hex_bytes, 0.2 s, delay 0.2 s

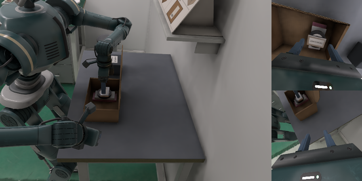R -103 614 513, 19 74 65, 96 0 -29, 46. L -99 701 891, 0 100 0, -3 0 100, 80. Base. Camera 1605, 5 63 78, 100 -8 0

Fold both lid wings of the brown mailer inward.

80080080080080080094C83A8F972B8027FA68A52B800800800
